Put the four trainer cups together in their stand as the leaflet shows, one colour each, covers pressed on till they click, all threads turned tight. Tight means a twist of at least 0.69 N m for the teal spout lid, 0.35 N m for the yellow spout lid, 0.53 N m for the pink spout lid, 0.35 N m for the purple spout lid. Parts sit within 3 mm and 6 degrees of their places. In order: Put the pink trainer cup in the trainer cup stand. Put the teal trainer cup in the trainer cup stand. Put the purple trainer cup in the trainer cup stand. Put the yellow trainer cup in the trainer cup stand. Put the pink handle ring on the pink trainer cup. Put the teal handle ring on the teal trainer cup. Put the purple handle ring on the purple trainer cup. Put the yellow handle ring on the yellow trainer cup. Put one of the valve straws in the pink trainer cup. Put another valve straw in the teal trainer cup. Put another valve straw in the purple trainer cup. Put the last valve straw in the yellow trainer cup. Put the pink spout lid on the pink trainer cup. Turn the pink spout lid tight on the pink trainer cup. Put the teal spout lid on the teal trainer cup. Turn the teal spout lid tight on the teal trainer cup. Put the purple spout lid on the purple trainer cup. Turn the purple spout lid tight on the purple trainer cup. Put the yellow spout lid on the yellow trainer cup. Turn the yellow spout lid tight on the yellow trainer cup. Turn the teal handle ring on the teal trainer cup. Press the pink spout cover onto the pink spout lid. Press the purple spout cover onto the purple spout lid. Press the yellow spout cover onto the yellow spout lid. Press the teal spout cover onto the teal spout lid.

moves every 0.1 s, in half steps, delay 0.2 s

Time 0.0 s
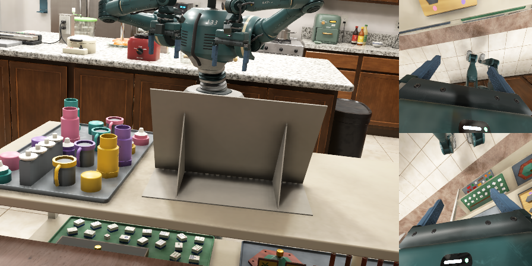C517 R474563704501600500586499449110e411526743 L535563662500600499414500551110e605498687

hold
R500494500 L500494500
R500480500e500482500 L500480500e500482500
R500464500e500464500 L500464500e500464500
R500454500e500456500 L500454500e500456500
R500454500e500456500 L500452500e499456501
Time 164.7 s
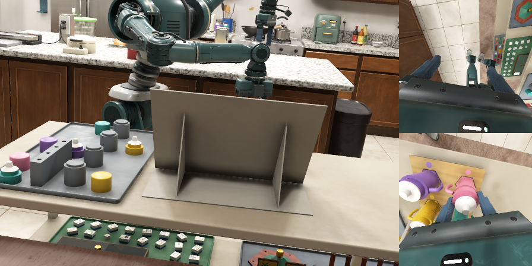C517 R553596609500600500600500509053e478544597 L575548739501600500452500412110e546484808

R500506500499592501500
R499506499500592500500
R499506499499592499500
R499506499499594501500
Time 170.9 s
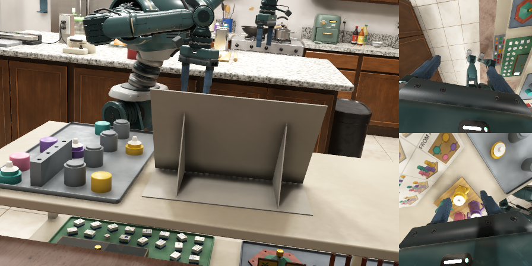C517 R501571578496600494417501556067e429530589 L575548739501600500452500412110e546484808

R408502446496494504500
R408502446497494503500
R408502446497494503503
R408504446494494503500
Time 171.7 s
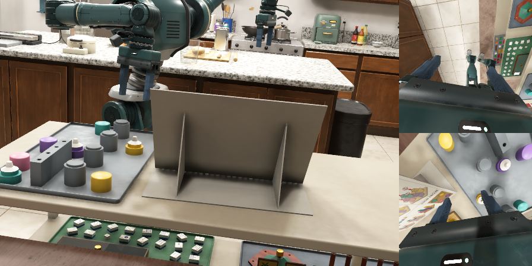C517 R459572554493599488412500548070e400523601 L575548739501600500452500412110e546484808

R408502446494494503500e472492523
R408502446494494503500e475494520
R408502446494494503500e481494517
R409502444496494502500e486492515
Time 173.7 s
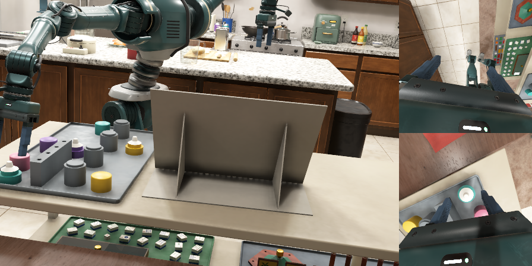C517 R395604515491597476406500534070e401527600 L575548739501600500452500412110e546484808

hold
R501524499
R501550499500500500497
R501564499
R499562499
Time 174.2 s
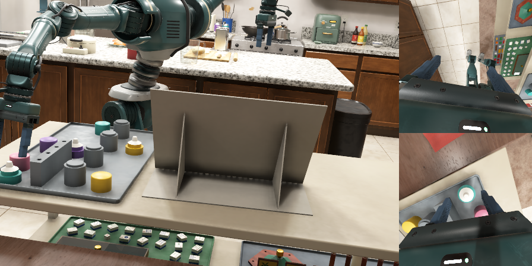C517 R395607515491597476406500534070e404529598 L575548739501600500452500412110e546484808

R499548499
R500532500
R500516500
hold
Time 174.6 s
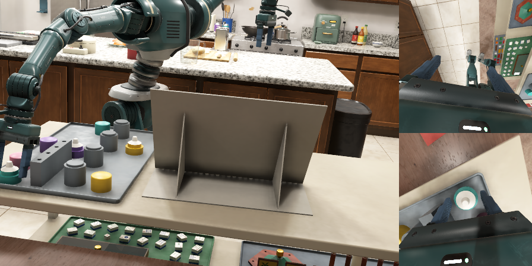C517 R395619515491597476406500534067e412533594 L575548739501600500452500412110e546484808

hold
R500500500500500500460
R500500500500500500460
R500500500500500500460
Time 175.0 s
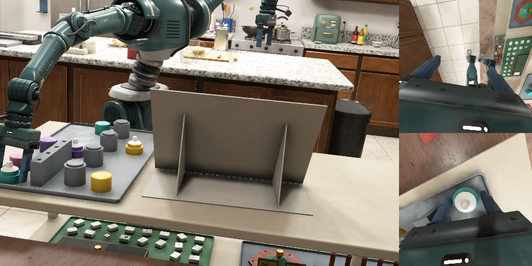C517 R395621515491597475406500534067e413534594 L575548739501600500452500412110e546484808

R501500501500500500460
R500500500500500500490
R500500500500500500490
R500500500500500500490
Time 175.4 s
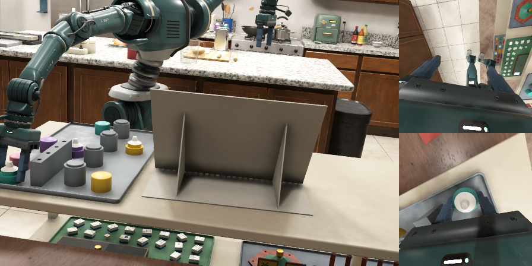C517 R395621515491596475406500534053e413534594 L575548739501600500452500412110e546484808

hold
hold
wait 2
R500476500
R501450501
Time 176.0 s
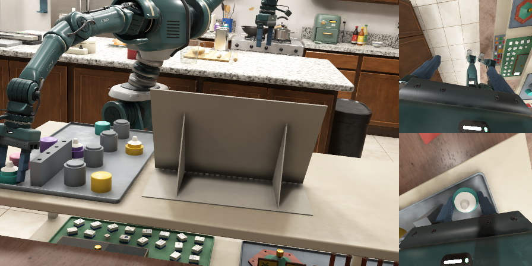C517 R395621515491596475406500534053e413534594 L575548739501600500452500412110e546484808

R501424501
R500406500e451468528 Le500500500
R497398500
R500396500
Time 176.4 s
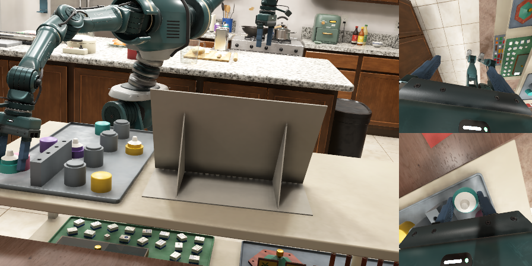C517 R395608515491596475406500534053e402527600 L575548739501600500452500412110e546484808

R510402504
R526412511
R553434523500498500500
R576454533500496500500
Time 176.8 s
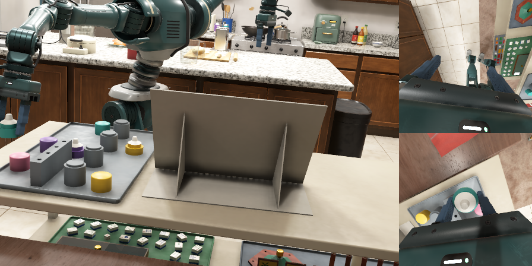C517 R396585516491596475406500534053e396522604 L575548739501600500452500412110e546484808

R589472540500494500500e482492516
R594486540501494499500
R596490538501494499500
R594490540503492500500
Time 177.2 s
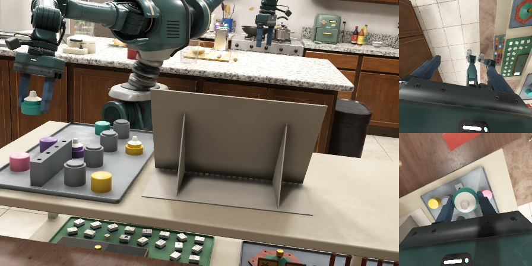C517 R413575523492596474405500531053e392519608 L575548739501600500452500412110e546484808

R595490543503492500500
R596490541500492500500
R594488540500492500500
R594488540501492499500
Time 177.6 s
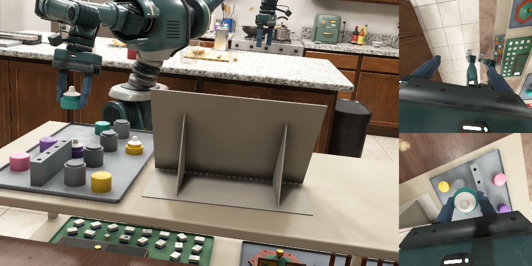C517 R434573532493596474403500526053e394518606 L575548739501600500452500412110e546484808

R594488540501494499500
R594488540500494500500
R594488540500492500500
R594488540500492500500
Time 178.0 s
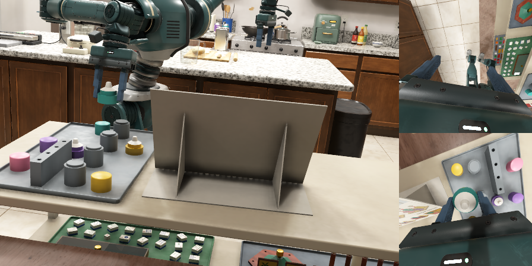C517 R455570541495596474402500521053e400521601 L575548739501600500452500412110e546484808

R594488540500492500500
R594486540500492500500
R593486539501492499500
R593488539501494499500e571518471
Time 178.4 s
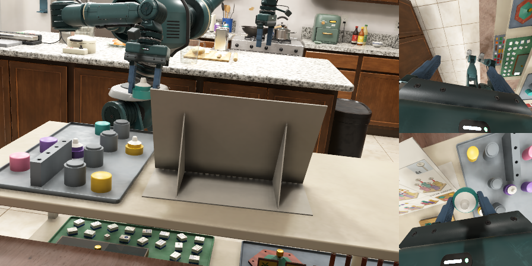C517 R477567550496596474401500515053e413527594 L575548739501600500452500412110e546484808

R594488540500494500500e576510475
R594486540500492500500
R592488540500492500500
R593488541499492499500
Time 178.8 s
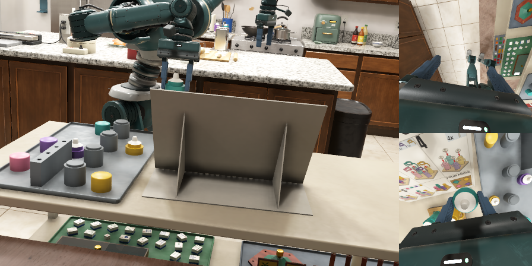C517 R497564559498596474400500509053e430530589 L575548739501600500452500412110e546484808

R594488540499492499500
R594486540500494500500
R593488541500494500500e588484506
R594488540500494500500e584470511
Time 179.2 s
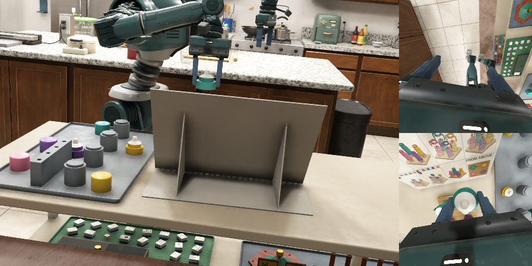C517 R518561568499596474400500503053e450532588 L575548739501600500452500412110e546484808

R593492539e581466516 Le500504500
R590502539499498499500e578478522
R574524532499498499500
R553552523
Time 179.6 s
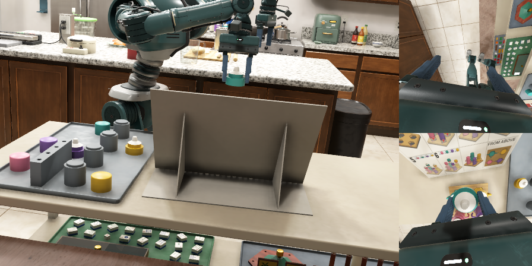C517 R539559577500596474400500500053e469526591 L575548739501600500452500412110e547484808

R527578512
R509592503
R500586500
R500568500
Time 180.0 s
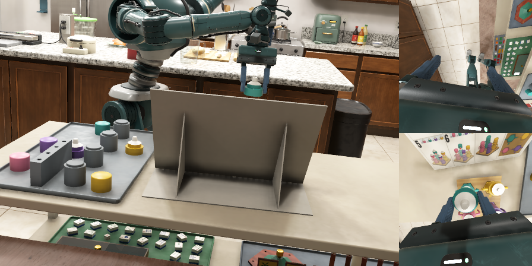C517 R549573582500596473400500500053e475532594 L575548739501600500452500412110e547484808

R500540500
R500516500
R499506499
R499504499
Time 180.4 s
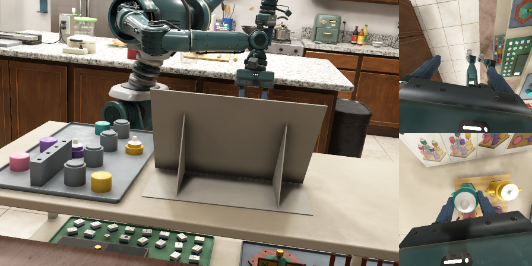C517 R549585581500596473400500500053e474536594 L575548739501600500452500412110e547484808

R500502500
hold
hold
R500502500
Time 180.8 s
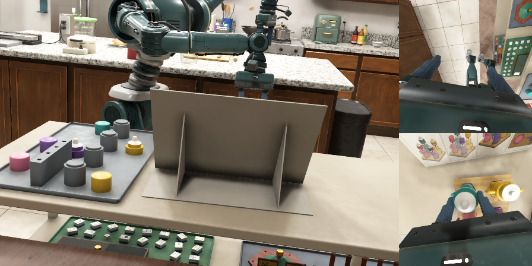C517 R549586581500596473400500500053e474536594 L575548739501600500452500412110e547484808

hold
R499504499
R499506499
R500508500
R500510500
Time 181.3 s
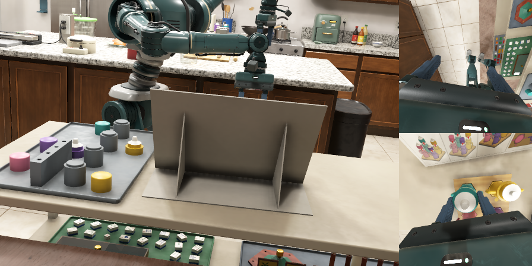C517 R549587581500596473400500500053e474537594 L575548739501600500452500412110e547484808

R500510500
R500508500
R500508500
R500510500
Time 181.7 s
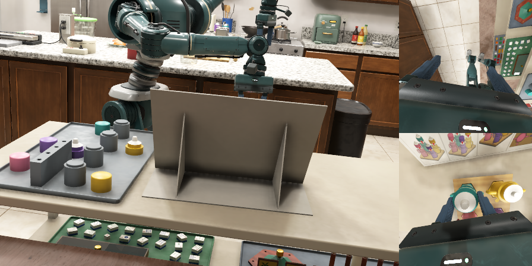C517 R549589581500596473400500500053e474538594 L575548739501600500452500412110e547484808

R500510500
R500508500
R500508500
R500508500
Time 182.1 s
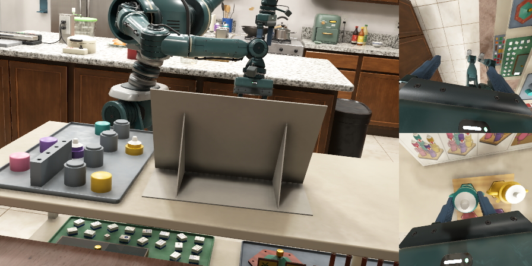C517 R549591581500596473400500500053e474539594 L575548739501600500452500412110e547484808

R500508500
R499508501
R499510501
R500510500
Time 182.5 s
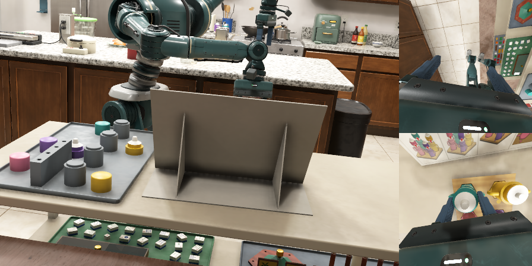C517 R549592581500596473400500500053e473539594 L575548739501600500452500412110e547484808

hold
R500502500
hold
hold
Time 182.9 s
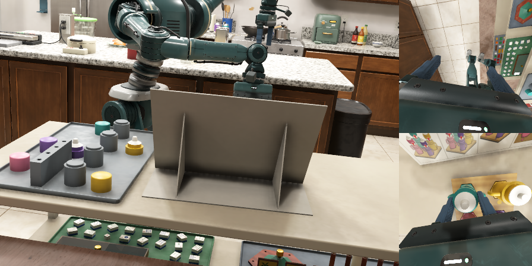C517 R549594581500596473400500500053e474540594 L575548739501600500452500412110e547484808

R500502500500500500511
hold
hold
hold
R501500501508500500500
